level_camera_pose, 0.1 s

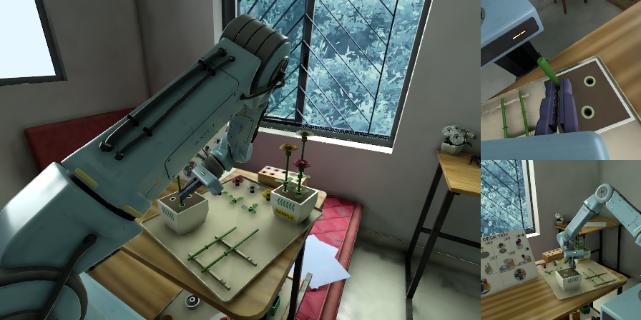R -150 334 552, -73 49 -47, -54 0 84, 4. Camera 1232, 0 40 92, 100 0 0
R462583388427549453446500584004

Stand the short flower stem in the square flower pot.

R462583388427549453446500584024
